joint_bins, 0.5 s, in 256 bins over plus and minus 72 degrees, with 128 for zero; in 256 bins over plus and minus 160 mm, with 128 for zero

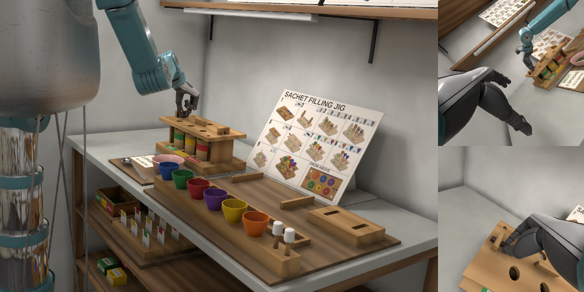R joints 26 13 -19 77 -8 -68 66, 566 -258 151, 16 16 -97, 74 -67 1, 0, tips 16 36 125, 16 57 126, 7 44 68. L joints 17 31 -28 97 81 -41 -50, 465 101 231, 27 -44 -86, -45 73 -51, 96, tips 15 12 123, 21 -106 124, 4 -106 125. Torso joints 524. Base. Camera -1029 -821 495, 93 25 -26, 28 -96 7

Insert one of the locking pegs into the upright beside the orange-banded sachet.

130 128 126 126 128 129 130 1 128 128 128 128 128 128 128 128 128 128 128 128 128 128 128 128 255 128 128 128 128 128 128 128 128 128 129 128 128 128
